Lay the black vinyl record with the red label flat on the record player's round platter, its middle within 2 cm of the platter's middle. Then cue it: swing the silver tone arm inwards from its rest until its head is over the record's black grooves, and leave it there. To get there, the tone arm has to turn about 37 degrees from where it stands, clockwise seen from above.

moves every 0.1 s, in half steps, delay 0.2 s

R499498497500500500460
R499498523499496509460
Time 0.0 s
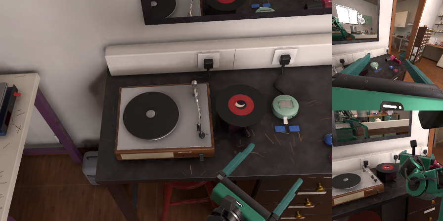C557 R553708342567515573573505432128e543664207

R497500561496488519460
R498502588495482528500
R494500595496478531460
R494500595496478531460
R494500595496480531460
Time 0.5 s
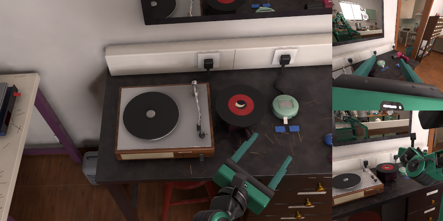C557 R552709359554529579578517440088e553652221

R494498595496480531460
R492498596496478534482
R493498592497478532500
R493498592496478531500
R494500595495478533500
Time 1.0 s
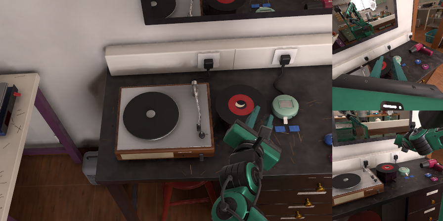C557 R550709385529545584580537453032e565643235

R496500594496478534500
R502504593496480534500
R503508592496480531500
R506514587496478531500
R510516582496478534500
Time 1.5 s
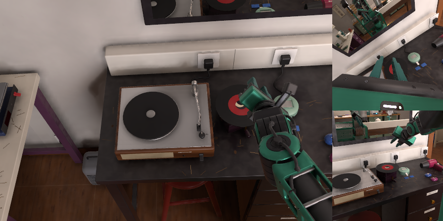C557 R549711410500554584573557463032e570638252

R519524568496478534500
R527536550496478534500
R536546522496478534500
R538550490495480533500
R539550464495480533500
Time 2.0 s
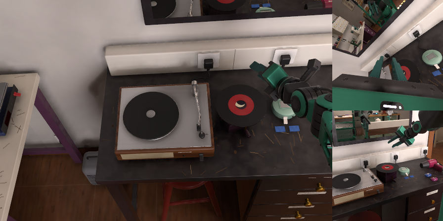C557 R555720426468553578559576473032e574635276

R537548443495478533500
R531544429495478533500
R530542421495480533500
R531542419495480533500
R529540418495478533500
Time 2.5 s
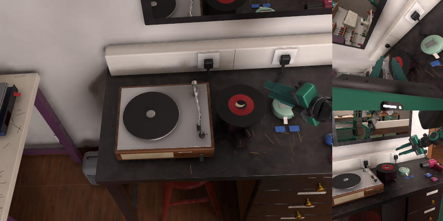C557 R564733411441544568540589477032e584637295

R523530438496482527500
R511512466
hold
hold
hold
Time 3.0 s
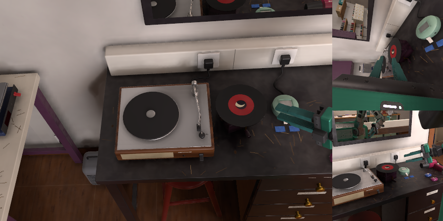C557 R569739400428534560526594479032e597642309

hold
hold
R501498496
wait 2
R499504497e518512524
R493536503e541524543
R488572511e566540567
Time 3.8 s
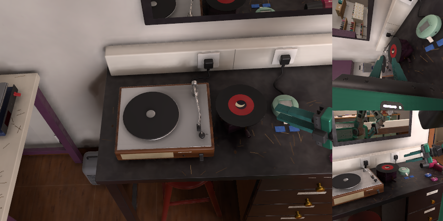C557 R569740399428534560526594478032e598642309

R483590518e571554587
R480584518
R473556522
R466530528
R465510527
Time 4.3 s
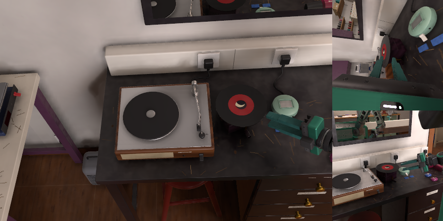C557 R564759405427534560526594479032e610651324

R471502521
R484498509
R494496501500500500500
hold
hold
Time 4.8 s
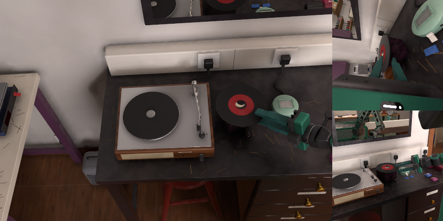C557 R557760409427534560526594478032e608652327

R498488499
R496476502
R493462503
R496454502
R496450499
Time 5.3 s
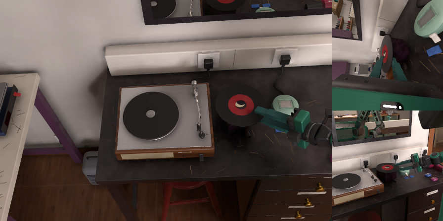C557 R557756410427534560526594478032e605649324

R497454501
R498468499
hold
hold
R501500498500500500468
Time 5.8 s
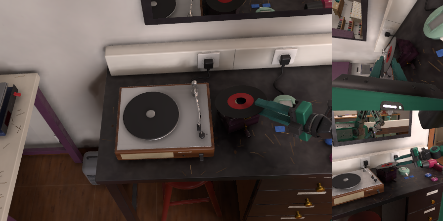C557 R556747411427534560526594478032e600645317

R499498497
R499498497
hold
hold
hold
R499494497
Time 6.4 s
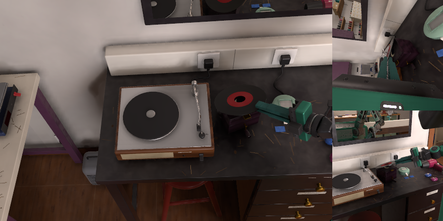C557 R556748411427534560526594478001e600645317

R492474497
R481454496
R454454493
R430468493502498501500
R411484493
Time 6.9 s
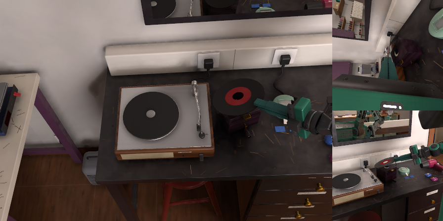C557 R551741410427534560527594478001e595642311

R401492493503498502500
R397496491
R396496492501498503500
R396496492
R398502494502500501500
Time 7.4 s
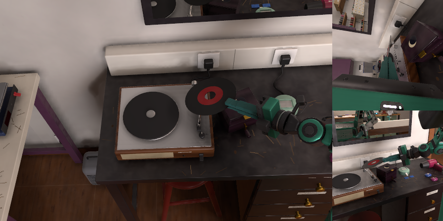C557 R525739409426532559525595480001e585640309

R397502491503498502500
R395502491
R399504492
R395506491502498501500
R399512492
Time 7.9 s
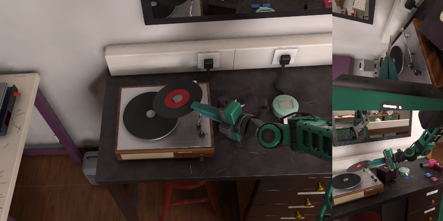C557 R497740408425531558524595481001e576640311

R406514492502498501500
R440508493
hold
hold
hold
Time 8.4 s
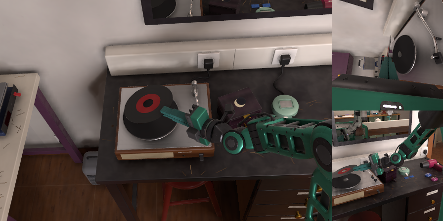C557 R479743407424529557524596483001e570642316

R499532502
R497562505
R498558506499502502500
R500530500499502502525
R499510497500500500500
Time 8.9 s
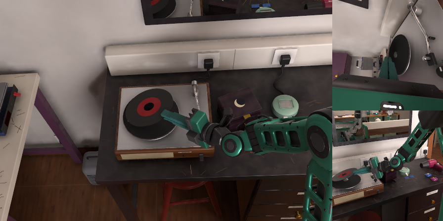C557 R479752408424530558523596482001e570646327

R499502497
hold
R499500497
R499506497492500490500
R499514497485500480500
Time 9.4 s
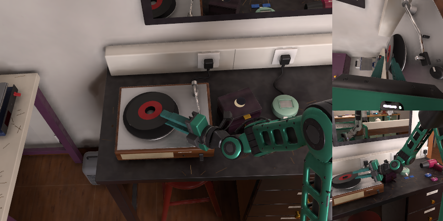C557 R479754408424530558523596482026e570647329

R501512496482500473500
R504516498479500471500
R503514495479500474500
R505514496481502475500
R503510495488500482500
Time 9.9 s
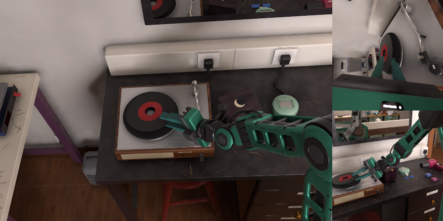C557 R479759408432554550543584467026e566642316

R503506495496500492500
R507502493
R511498488
R518498484
R521498480
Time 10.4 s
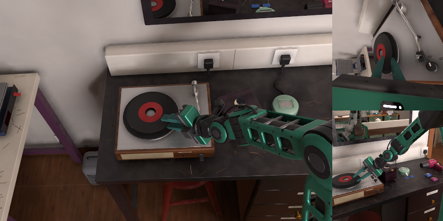C557 R481761406437562547549579463026e566641313

R513496487
R506498495
hold
hold
R511484495497494486500
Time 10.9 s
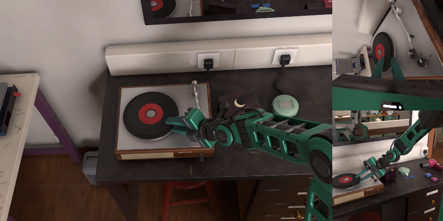C557 R484761404437562547549579463026e567640311

R522472493495486472500
R531464490495482465500
R534472492495484465500
R541472494495484465500
R545476494493482464500
R551480493492482466500
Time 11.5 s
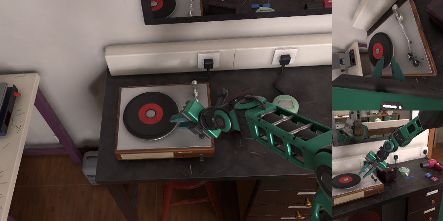C557 R491755403449578538571562468026e568637301

R553486493495484465500
R557492495495484465500
R552502494494484467500
R536524498495490479500
R512542496498496492500
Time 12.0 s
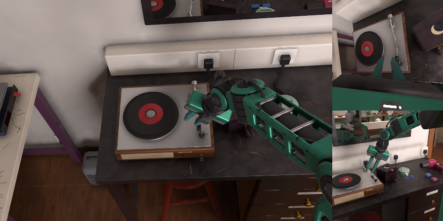C557 R504751402471592527591535478026e567637299

R502542497
R499526497
R501512498
hold
hold
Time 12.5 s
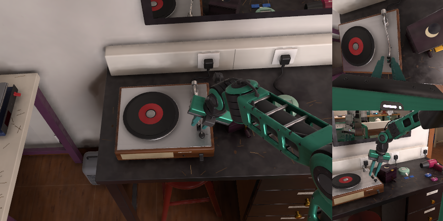C557 R508760402476594524594529480026e566638304

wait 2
R498498499500500500497
R496498499
R482498498
R468498497
R453498502503500499497
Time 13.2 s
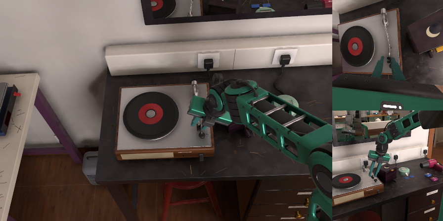C557 R506760402476594524594529480023e566638304

R443498505
R440498510500500500497
R439498514
R443498519500500500497
R453498519
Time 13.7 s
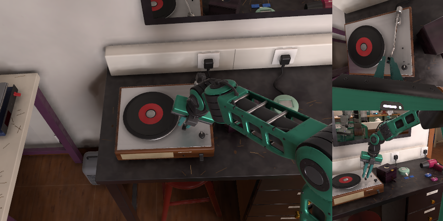C557 R492760404477594525594528480017e561641311

R464498517502500501497
R474498514
R487496505500500500497
R497498501
hold
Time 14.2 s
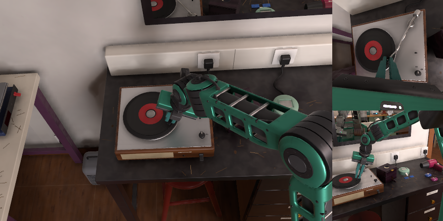C557 R483760409477594525594528480011e556643317

hold
R499498497502500501516
hold
hold
hold
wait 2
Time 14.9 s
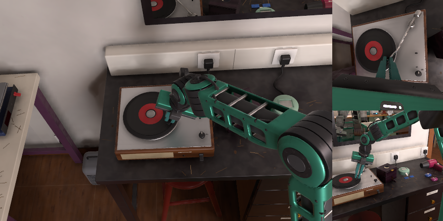C557 R483760409477594525594528480026e556643317

R501486498
R502466497
R504440493
R508416488
R513400485
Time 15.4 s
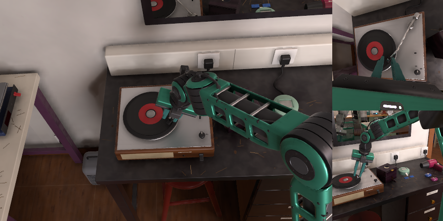C557 R484754408477594525594529480026e558642314

R516398480
R514422483
R507458490
hold
R499500497
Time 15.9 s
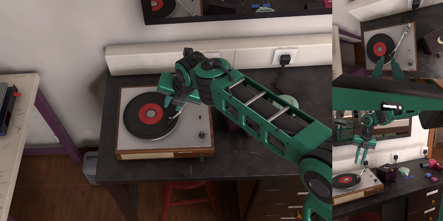C557 R487733405476594525594529480026e562638304

hold
hold
hold
hold
hold
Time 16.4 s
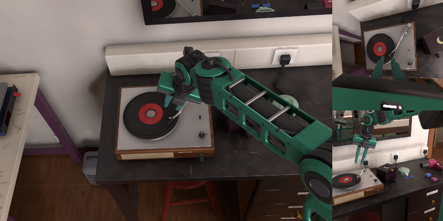C557 R487733405477594525594529480026e562638304

hold
hold
hold
hold
hold
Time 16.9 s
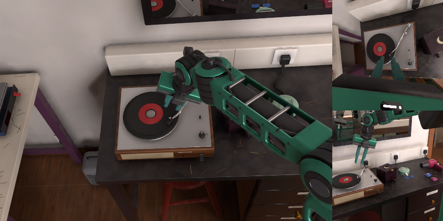C557 R487733405477594525594529480026e562638304

done
